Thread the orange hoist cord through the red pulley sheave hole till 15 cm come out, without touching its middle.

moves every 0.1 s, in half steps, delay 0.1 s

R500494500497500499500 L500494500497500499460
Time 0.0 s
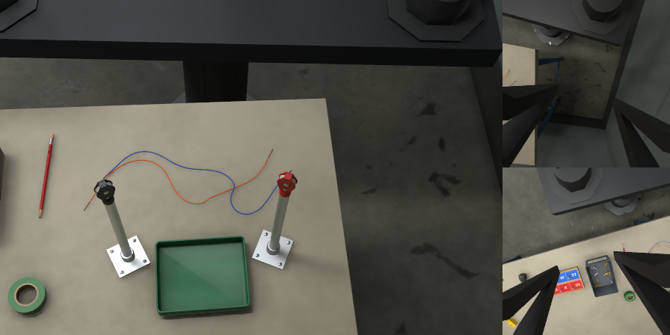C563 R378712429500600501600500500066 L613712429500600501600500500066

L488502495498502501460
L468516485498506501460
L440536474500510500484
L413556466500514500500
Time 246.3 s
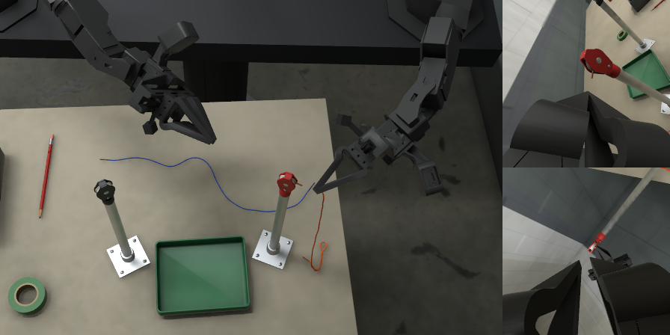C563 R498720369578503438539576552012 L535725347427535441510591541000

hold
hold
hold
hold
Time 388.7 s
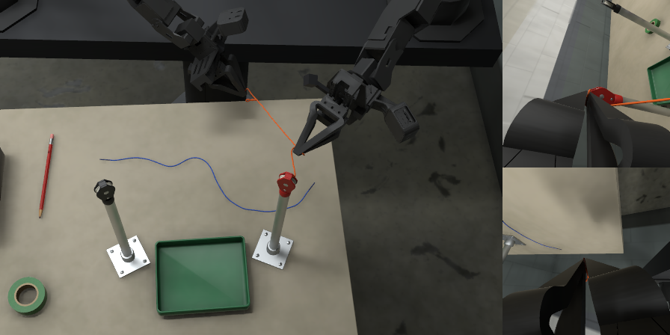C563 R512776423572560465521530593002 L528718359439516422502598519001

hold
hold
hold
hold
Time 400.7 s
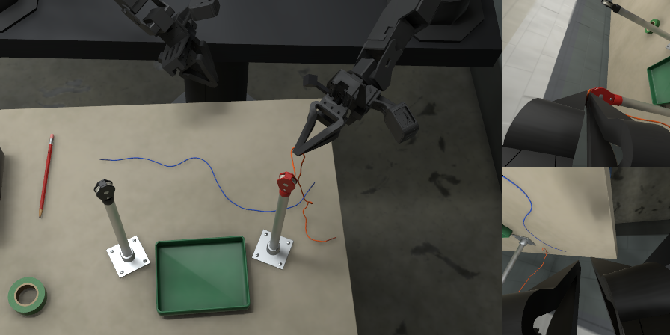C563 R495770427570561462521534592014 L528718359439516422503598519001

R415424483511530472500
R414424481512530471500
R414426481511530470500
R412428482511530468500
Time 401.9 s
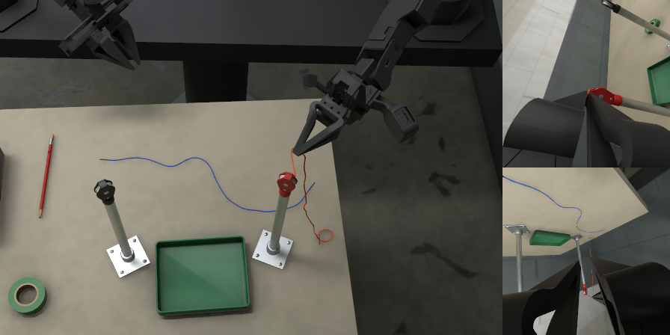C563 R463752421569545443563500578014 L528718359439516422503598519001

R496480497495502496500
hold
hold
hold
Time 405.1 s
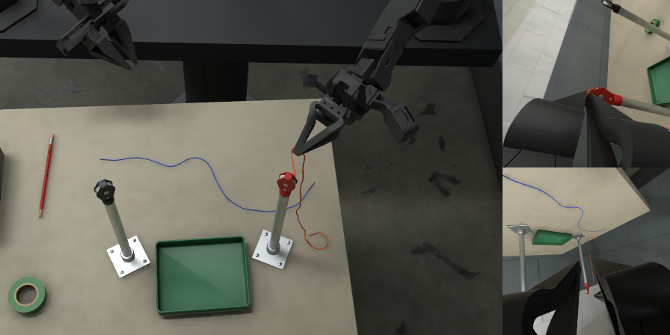C563 R462752421569544443564501577014 L528718359439516422503598519001

hold
hold
hold
hold
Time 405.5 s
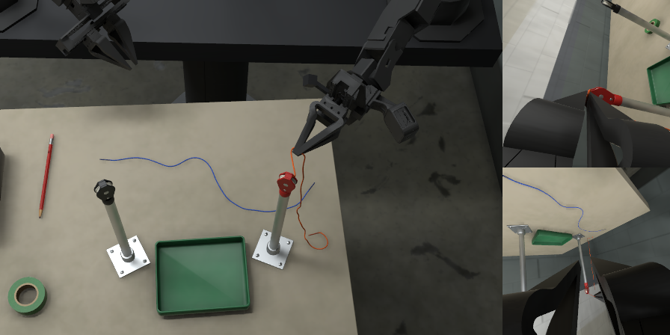C563 R462752421569544443564501577014 L528718359439516422503598519001

hold
hold
hold
hold
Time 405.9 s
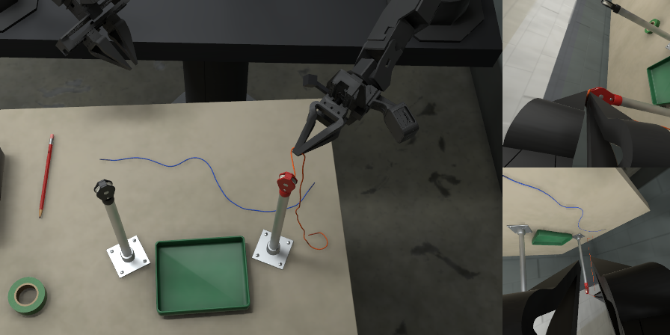C563 R462752421569544443564501577014 L528718359439516422503598519001

hold
hold
hold
hold
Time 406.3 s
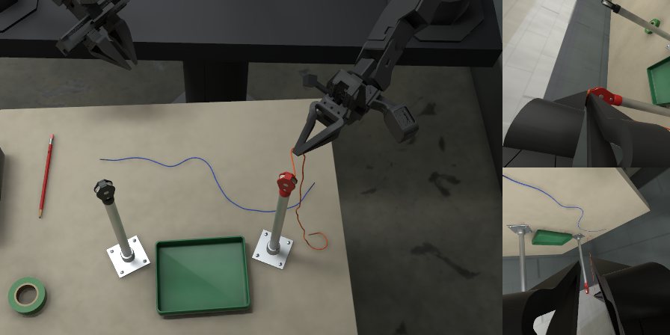C563 R462752421569544443564501577014 L528718359439516422503598519001

hold
hold
hold
hold
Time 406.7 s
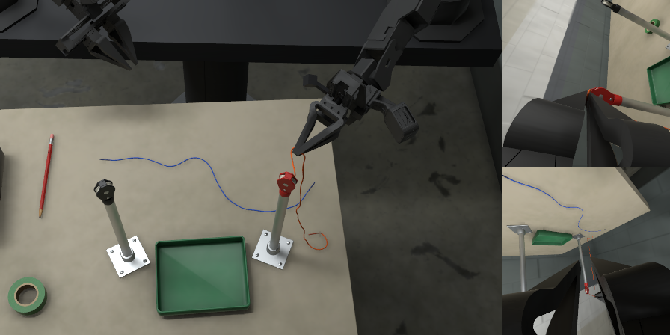C563 R462752421569544443564501577014 L528718359439516422503598519001

hold
hold
hold
hold
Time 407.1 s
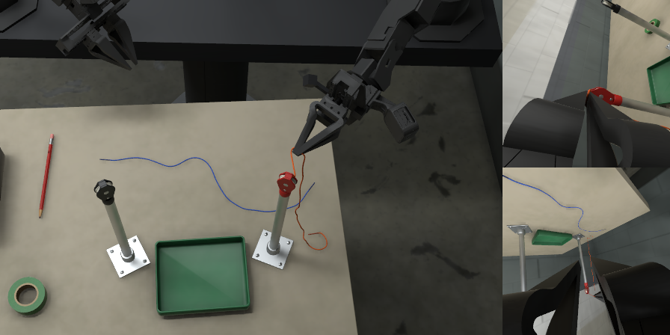C563 R462752421569544443564501577014 L528718359439516422503598519001

hold
hold
hold
hold
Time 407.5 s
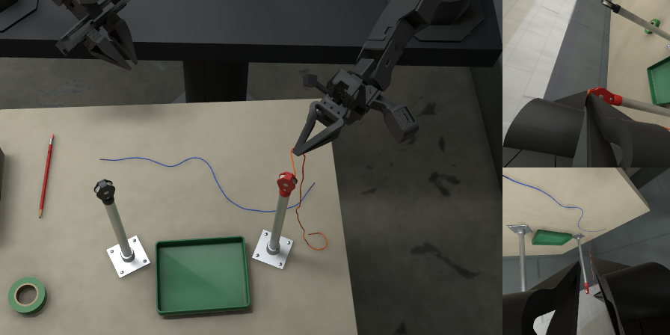C563 R462752421569544443564501577014 L528718359439516422503598519001

hold
hold
hold
hold
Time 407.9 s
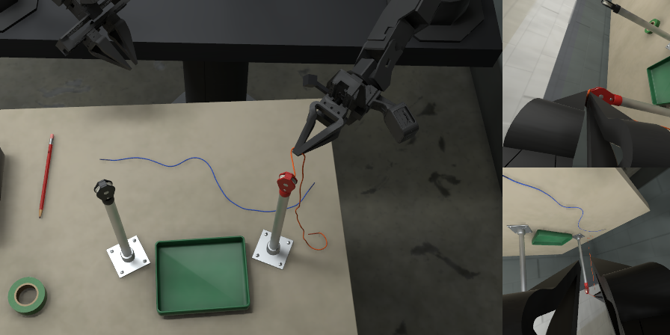C563 R462752421569544443564501577014 L528718359439516422503598519001

hold
hold
hold
hold
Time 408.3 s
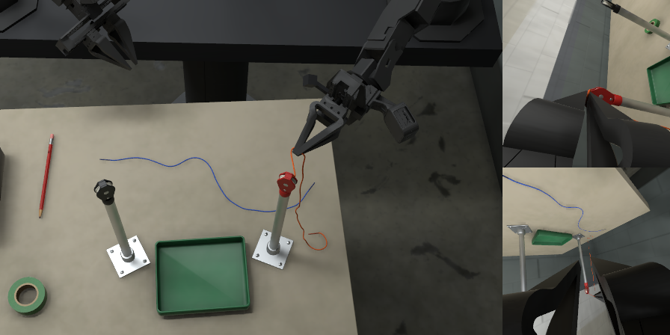C563 R462752421569544443564501577014 L528718359439516422503598519001

hold
hold
hold
L504462503496502505500
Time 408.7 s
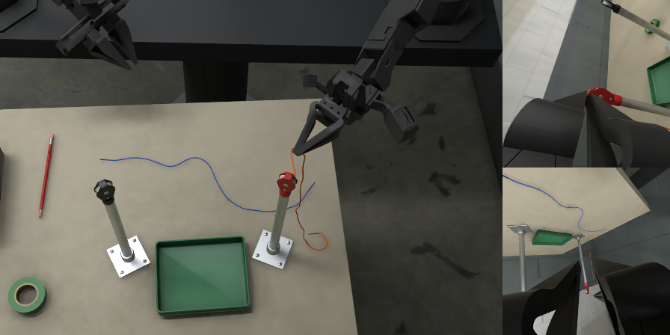C563 R462752421569544443564501577014 L528718359439516422503598519001

L508454498495502507500
L517456489499502512500
L527460477500502513500
L536468464506502517500
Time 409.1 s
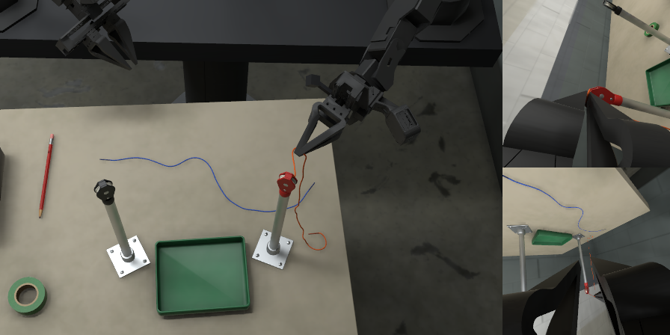C563 R462752421569544443564501577014 L530717358438516423498597523001

L541476452507502519500
L535492442511502521500
L523502439511502521500
L506518445512502523500
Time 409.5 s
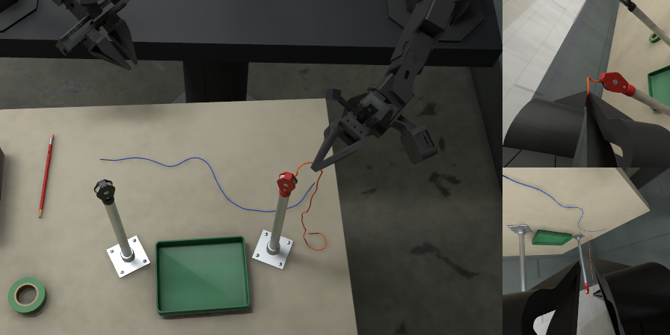C563 R462752421569544443564501577014 L536718349436516425486594531001

L493528456512502523500
L485538471511502521500
L483542484512502523500
L484544495512502523500
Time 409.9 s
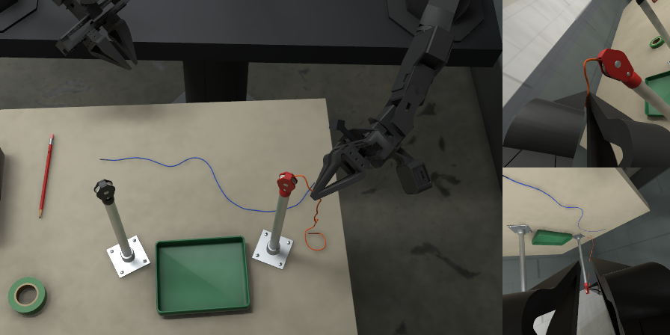C563 R462752421569544443564501577014 L534727344434516427477589540001

L485546501513500525500
L483546506514500524500
L482536509511500521500
L485522510508502516500
